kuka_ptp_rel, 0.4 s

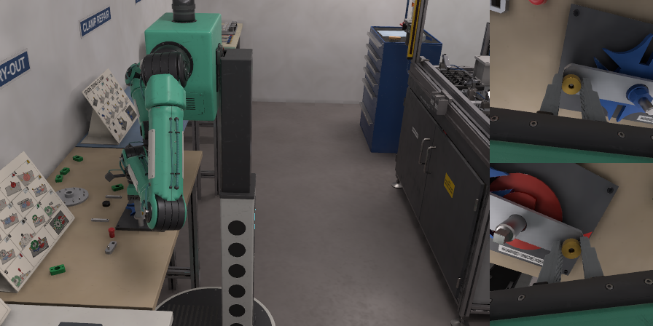R joints 51 33 -121 127 -149 76 -103, 215 -118 68, 0 0 -100, 56 -83 0, 24. L joints -6 35 -57 128 13 -95 66, 215 139 70, 0 1 -100, 3 -100 -1, 24. Torso joints 905. Base. Camera -230 1693 1009, 4 -90 -43, -100 -5 1

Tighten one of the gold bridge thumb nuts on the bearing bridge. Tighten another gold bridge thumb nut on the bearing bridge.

R: PTP_REL {A1 -11.94, A2 4.31, A3 13.16, A4 0.06, A5 -3.01, A6 5.46, A7 37.04}
R: GRIP(0.3)
L: PTP_REL {A1 12.71, A2 4.71, A3 -14.29, A4 -0.01, A5 5.30, A6 3.54, A7 -36.55}
L: GRIP(0.2)
